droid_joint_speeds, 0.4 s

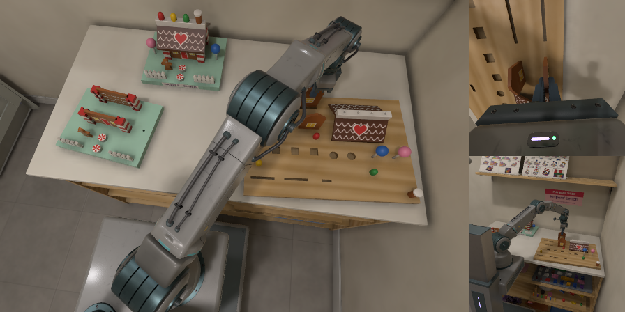R joints 29 56 -2 58 2 66 -127, 641 -340 122, 0 0 -100, 99 10 0, 7. Torso joints 523. Base. Camera 144 -149 797, 34 5 -94, 13 -99 0

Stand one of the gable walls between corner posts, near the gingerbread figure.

[-0.22, -0.41, 0.11, 0.68, -0.09, -0.27, -0.06, 1.00, 0.000, 0.000, 0.000, 0.000]
